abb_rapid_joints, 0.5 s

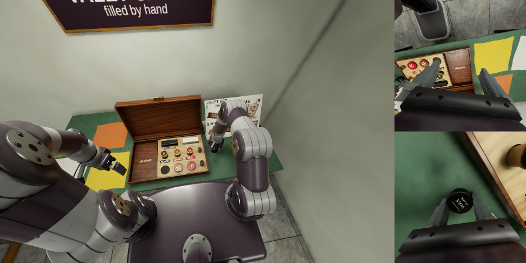R joints 1 48 41 78 0 13 28, 436 -196 824, 1 0 -100, 49 87 1, 55. L joints 35 -12 21 131 0 39 -55, 250 321 1125, 1 1 -100, 34 94 1, 94. Torso joints 806. Base. Head -8 55. Camera 13 -10 1671, 57 -8 -82, -14 -99 0
T_ROB_R: MoveAbsJ [1.2,48.1,40.8,77.9,0.2,12.5,28.1], vmax, fine, tool0;
T_ROB_R: g_MoveTo 55.3;
T_ROB_L: MoveAbsJ [34.9,-11.6,21.5,130.6,-0.1,39.0,-54.8], vmax, fine, tool0;
T_ROB_L: g_MoveTo 94.0;
Set_torso [806.2];
Set_base [0.0,0.0,0.0];
Set_head [-8.0,55.0];

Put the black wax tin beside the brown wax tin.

T_ROB_R: MoveAbsJ [1.3,45.7,40.7,79.6,0.1,13.5,28.1], vmax, fine, tool0;
T_ROB_R: g_MoveTo 49.2;
T_ROB_L: MoveAbsJ [34.9,-11.7,21.5,130.6,-0.1,39.0,-54.9], vmax, fine, tool0;
Set_base [0.2,-0.2,0.0];
